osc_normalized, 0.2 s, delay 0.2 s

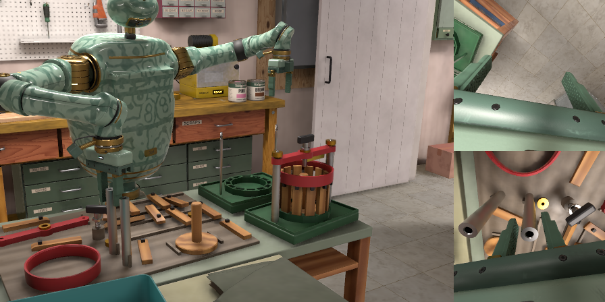R 460 -448 150, 0 -1 -100, -100 -2 0, 37. L 407 433 302, 0 0 -100, 0 100 0, 110. Base. Camera 1326 -1182 570, -56 78 -26, 81 59 1

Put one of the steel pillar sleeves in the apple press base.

[0.003, 0.001, 0.000, 0.000, 0.003, 0.017, 1.00, 0.000, 0.000, 0.000, 0.000, 0.000, 0.000, -1.00, 0.000, 0.000, 0.000]
